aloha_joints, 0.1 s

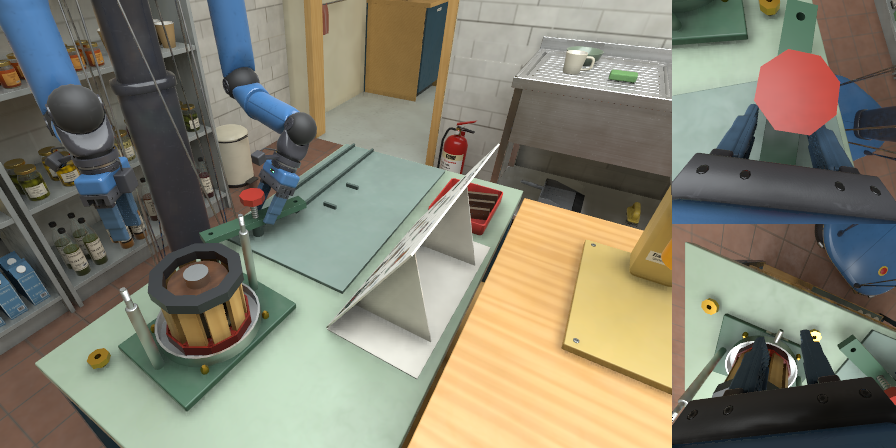R joints -3 5 113 0 -113 -52, 462 -196 978, 8 0 -100, -81 58 -6, 40. L joints 1 -3 95 33 -91 91, 419 98 867, 1 -55 -84, -100 -2 0, 60. Torso joints 781. Base. Camera 1174 -204 1420, -66 45 -60, 57 82 -1
[0.011, -0.051, 1.654, 0.577, -1.596, 1.596, 0.64, -0.051, 0.083, 1.969, -0.001, -1.977, -0.905, 0.42, 0.781, 0.000, 0.000, 0.000]

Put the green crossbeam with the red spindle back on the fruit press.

[0.001, -0.054, 1.648, 0.573, -1.575, 1.594, 0.64, -0.051, 0.082, 1.970, -0.001, -1.977, -0.905, 0.42, 0.781, 0.000, 0.000, 0.000]
